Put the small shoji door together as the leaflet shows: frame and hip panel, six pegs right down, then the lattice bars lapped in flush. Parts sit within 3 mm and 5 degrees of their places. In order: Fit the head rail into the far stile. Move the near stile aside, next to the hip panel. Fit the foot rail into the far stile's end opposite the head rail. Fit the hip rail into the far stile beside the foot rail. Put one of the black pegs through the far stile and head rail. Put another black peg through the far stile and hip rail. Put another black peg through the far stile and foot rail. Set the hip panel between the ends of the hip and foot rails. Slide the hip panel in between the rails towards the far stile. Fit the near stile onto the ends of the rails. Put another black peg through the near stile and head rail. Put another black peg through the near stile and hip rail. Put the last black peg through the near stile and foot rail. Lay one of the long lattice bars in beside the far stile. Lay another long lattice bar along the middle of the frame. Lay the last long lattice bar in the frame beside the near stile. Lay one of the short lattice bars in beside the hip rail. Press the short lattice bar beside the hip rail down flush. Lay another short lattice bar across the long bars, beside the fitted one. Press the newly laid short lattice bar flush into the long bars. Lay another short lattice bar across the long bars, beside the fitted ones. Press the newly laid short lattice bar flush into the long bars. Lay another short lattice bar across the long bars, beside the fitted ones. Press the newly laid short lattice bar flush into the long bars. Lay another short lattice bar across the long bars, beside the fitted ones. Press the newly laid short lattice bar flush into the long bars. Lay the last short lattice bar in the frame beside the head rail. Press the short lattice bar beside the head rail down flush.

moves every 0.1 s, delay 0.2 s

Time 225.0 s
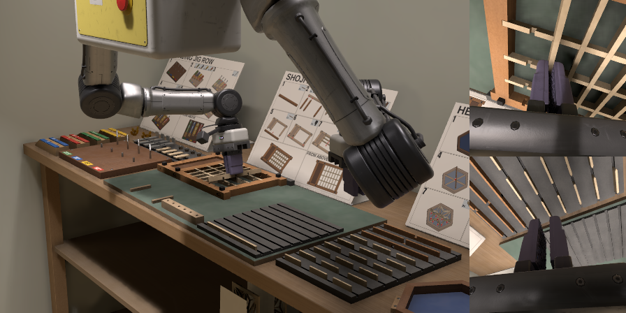C517 R561620571500600501407500464009e557581490 L503646689513596476442527577004e422589673

L503501502501500498500
L502502501502501497500
L501501502502502498500
L501501502502502500500
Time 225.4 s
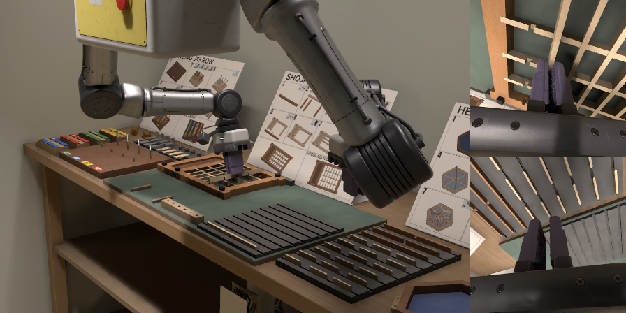C517 R560620571500600501407500464009e557581490 L504647690515596478442526577004e421589672

L501501501506502504500
L501501500512501508500
L502501499515500510500
L502502499514499509500
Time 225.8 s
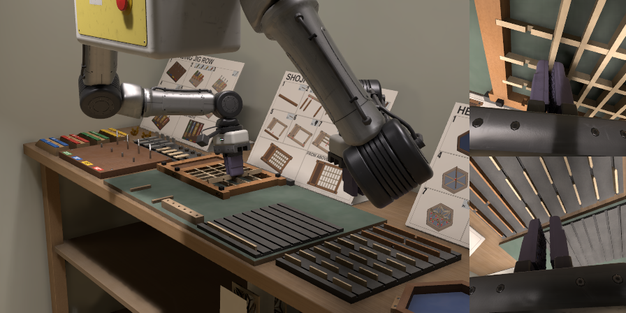C517 R561620571500600501407500464009e557581490 L503647690509599486443516580004e422589673

L501502499509500506500
L500503500503500502500
L498502500
L497501499
